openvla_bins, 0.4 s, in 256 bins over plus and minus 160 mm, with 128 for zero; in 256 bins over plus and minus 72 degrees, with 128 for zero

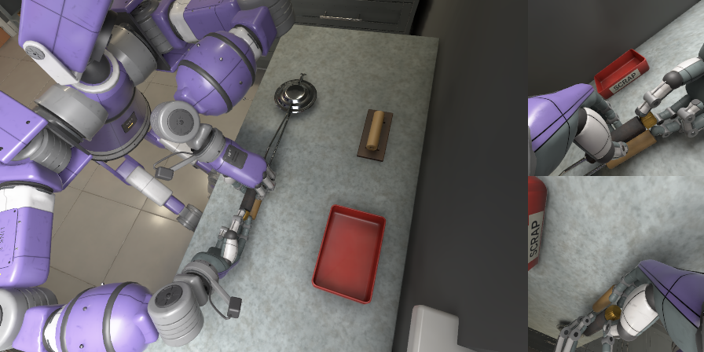R -44 86 608, 33 -87 37, 8 42 90, 29, tips 15 25 124, 24 69 126, 6 69 126, -10 41 65. L -24 33 623, 16 44 89, -93 -23 28, 19, tips 15 -28 124, 21 -61 125, 4 -62 125, -13 -61 121. Base. Camera 633, -16 -44 -89

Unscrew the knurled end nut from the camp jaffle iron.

127 128 128 152 65 155 76 128 128 128 128 128 128 128 128 128 128 128 128 128 128 128 128 128 128 10 128 128 128 128 128 128 128 128 128 128 128 128 128 128 128
